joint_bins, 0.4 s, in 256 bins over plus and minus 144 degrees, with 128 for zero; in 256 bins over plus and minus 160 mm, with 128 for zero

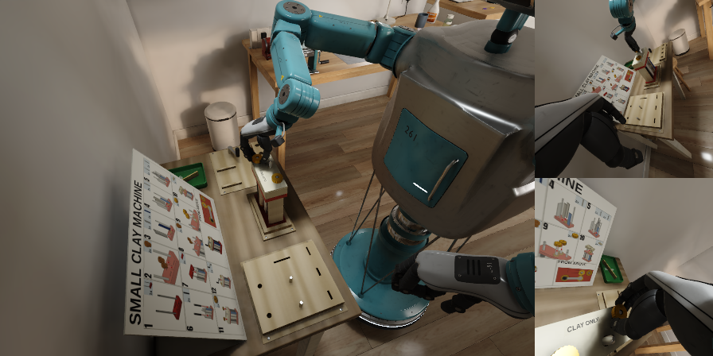R joints 113 27 -106 106 71 -101 129, 514 -171 194, 0 0 -100, 61 -80 0, 20, tips 15 29 124, 24 63 125, 6 64 125. L joints 99 85 -77 129 100 -64 -1, 400 280 253, 0 0 -100, -69 72 0, 35, tips 15 -12 125, 15 -81 126, 7 -43 74. Torso joints 283. Base. Camera 658 340 667, -22 -65 -72, -94 35 -3

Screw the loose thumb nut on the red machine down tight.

132 115 117 105 155 125 155 13 128 126 129 128 129 128 128 129 129 127 128 129 128 128 128 128 94 128 128 128 128 128 128 128 128 128 128 128 128 128
